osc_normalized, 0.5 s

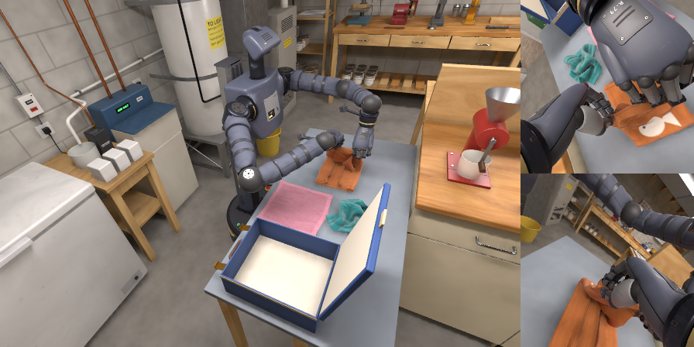R 437 -41 139, -3 38 -93, -8 92 38, 2, tips 16 41 122, 21 57 124, 4 60 124, -13 55 121, -28 58 109. L 557 -30 138, -4 38 -93, -8 92 38, 1, tips 16 -40 122, 21 -56 124, 4 -57 124, -13 -54 121, -27 -56 109. Base. Camera 749 -1030 854, -45 62 -64, 85 53 -9

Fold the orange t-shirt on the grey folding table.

[0.019, -0.187, -0.197, 0.065, 0.005, -0.001, 0.98, 0.000, 0.000, 0.000, 0.000, 0.000, 0.000, 0.000, 0.000, 0.000, 0.000, 0.000, 0.000, 0.000, 0.000, 0.000, 0.019, -0.185, -0.194, 0.062, 0.000, 0.003, 1.00, 0.000, 0.000, 0.000, 0.000, 0.000, 0.000, 0.000, 0.000, 0.000, 0.000, 0.000, 0.000, 0.000, 0.000, 0.000, 0.000, 0.000, 0.000]
